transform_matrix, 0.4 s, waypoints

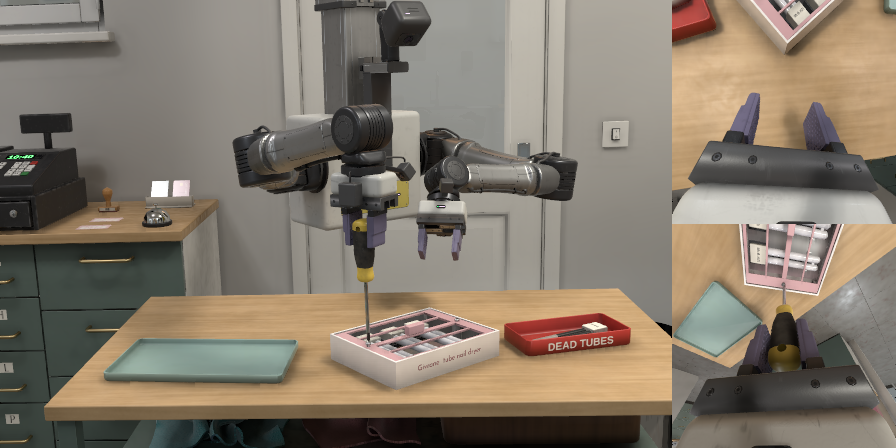R 662 -437 227, 0 0 -100, 93 36 0, 31. L 483 -132 126, 42 -49 -76, -76 -65 0, 56. Base. Camera 1675 -1148 496, -82 53 -19, 55 84 -3
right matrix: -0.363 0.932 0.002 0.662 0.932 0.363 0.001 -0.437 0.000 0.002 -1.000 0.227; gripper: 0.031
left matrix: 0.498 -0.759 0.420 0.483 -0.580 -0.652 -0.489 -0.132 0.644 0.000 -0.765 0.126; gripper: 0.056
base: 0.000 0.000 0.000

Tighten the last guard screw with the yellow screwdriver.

right matrix: -0.078 0.997 -0.004 0.662 0.997 0.078 0.002 -0.437 0.003 -0.004 -1.000 0.220; gripper: 0.021
left matrix: 0.504 -0.757 0.416 0.483 -0.577 -0.653 -0.490 -0.132 0.643 0.007 -0.766 0.126
